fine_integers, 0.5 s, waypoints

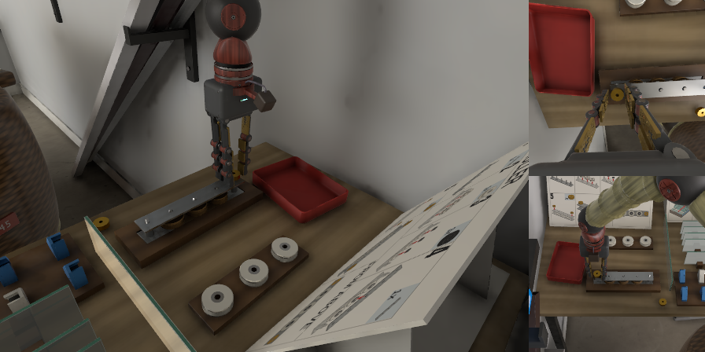R 526 271 69, 0 0 -100, -36 -93 0, 33. Camera 790 -201 418, -32 76 -56, 91 42 5
52590,27145,6883,30858,-5746,-60,3285

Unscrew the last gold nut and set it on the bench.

52626,27121,6906,23131,-21169,25,3288
